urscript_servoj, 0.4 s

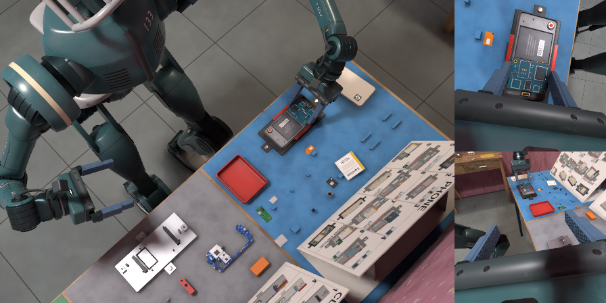R joints -13 33 43 139 -66 89 -49, 287 -232 201, 35 88 -32, 94 -30 18, 110. L joints 57 65 -65 99 -72 72 -69, 433 247 37, -4 -56 -82, -100 7 0, 63. Torso joints 330. Base. Camera 791 -321 1400, -29 24 -93, 73 68 -5
servoj([-0.2290, 0.5681, 0.7550, 2.4240, -1.1525, 1.5587, -0.8518]) # right
rq_move(0) # right
servoj([0.9928, 1.1416, -1.1340, 1.7312, -1.2550, 1.2629, -1.1988]) # left
rq_move(108) # left
set_torso([0.330])
set_base([0.000, 0.000, 0.0000])

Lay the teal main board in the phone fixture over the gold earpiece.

servoj([0.9936, 1.1414, -1.1337, 1.7318, -1.2556, 1.2650, -1.1960]) # left
rq_move(114) # left
set_base([0.000, 0.000, -0.0001])
